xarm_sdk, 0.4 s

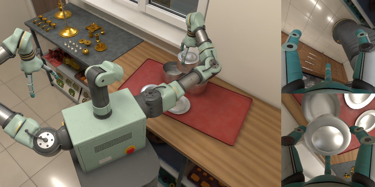R 366 -645 1015, 0 0 -100, 50 87 0, 122, tips 0 -70 147, 60 34 147, -60 33 147. L 413 185 1117, 0 0 -100, 0 -100 0, 142, tips 0 82 147, 71 -41 147, -71 -41 147. Base. Camera -542 122 1919, 61 -30 -73, -44 -90 0
right.set_servo_cartesian([366.0, -644.9, 1014.9, -179.9, -0.2, 150.3])
right.set_gripper_position(732)
right.move_thumb(0.0, -70.3, 147.3)
right.move_index(59.6, 33.7, 147.0)
right.move_middle(-60.2, 33.0, 147.1)
left.set_servo_cartesian([412.7, 184.8, 1116.6, -180.0, 0.2, 0.0])
left.set_gripper_position(850)
left.move_thumb(0.0, 82.0, 146.6)
left.move_index(71.1, -41.0, 146.5)
left.move_middle(-71.1, -41.0, 146.5)
base.move(0.0, 0.0, 0.0)

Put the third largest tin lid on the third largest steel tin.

right.set_servo_cartesian([434.9, -601.3, 1000.6, -180.1, 0.0, 154.1])
right.set_gripper_position(643)
right.move_thumb(0.0, -42.1, 148.3)
right.move_index(21.9, 13.4, 144.8)
right.move_middle(-22.5, 13.0, 145.0)
left.set_servo_cartesian([412.3, 185.5, 1116.5, -180.1, 0.1, 0.0])
base.move(-0.1, 0.1, 0.0)
